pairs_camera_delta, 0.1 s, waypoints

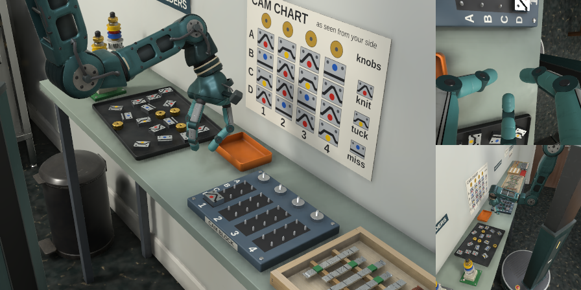R -37 -5 1288, -19 97 17, -98 -17 -14, 35, tips 0 -26 152, 23 13 152, -23 13 152. Base. Camera 729, -1 -87 -50

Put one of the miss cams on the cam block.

position x=-38 y=-65 z=+116 rotation rx=-2.7 ry=-25.7 rz=-15.4 grip=+1 thumb thumb_x=+0 thumb_y=-1 thumb_z=+0 index index_x=-1 index_y=+0 index_z=+0 middle middle_x=-1 middle_y=+1 middle_z=+0 | base forward=+0 left=+0 turn_left=+0.0
